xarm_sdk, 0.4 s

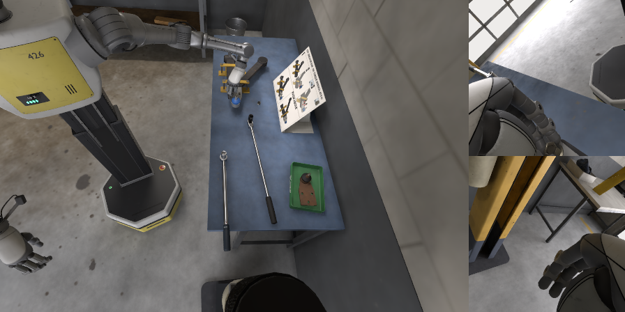R 485 -225 194, 0 0 -100, 99 17 0, 43, tips 14 21 134, 25 81 135, 7 80 136, -11 81 131. L -13 728 94, 0 0 -100, -62 79 -1, 9, tips 16 -37 133, 26 -64 135, 7 -61 134, -11 -47 60. Base. Camera 826 250 1025, -42 28 -87, 45 89 7
right.set_servo_cartesian([485.3, -225.4, 193.7, 180.0, 0.0, 99.8])
right.set_gripper_position(353)
right.move_thumb(13.7, 21.0, 134.1)
right.move_index(25.1, 80.5, 135.0)
right.move_middle(6.5, 80.1, 135.5)
right.move_ring(-11.3, 81.1, 130.9)
left.set_servo_cartesian([-13.2, 728.3, 93.6, -179.7, 0.1, -141.8])
left.set_gripper_position(75)
left.move_thumb(16.4, -37.1, 133.3)
left.move_index(25.7, -63.6, 135.3)
left.move_middle(6.6, -61.5, 134.4)
left.move_ring(-11.2, -47.0, 60.0)
base.move(0.0, 0.0, 0.0)

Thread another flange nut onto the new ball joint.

right.set_servo_cartesian([485.4, -225.4, 193.6, 179.9, 0.0, 99.8])
right.set_gripper_position(354)
right.move_thumb(13.5, 20.1, 134.5)
right.move_middle(6.6, 80.0, 135.5)
right.move_ring(-11.3, 81.0, 131.0)
left.set_servo_cartesian([-14.9, 727.2, 93.7, -180.1, 0.2, -141.6])
left.set_gripper_position(97)
left.move_thumb(16.4, -36.1, 133.3)
left.move_index(25.8, -64.6, 135.3)
left.move_middle(6.6, -62.6, 134.5)
left.move_ring(-11.2, -46.4, 60.4)
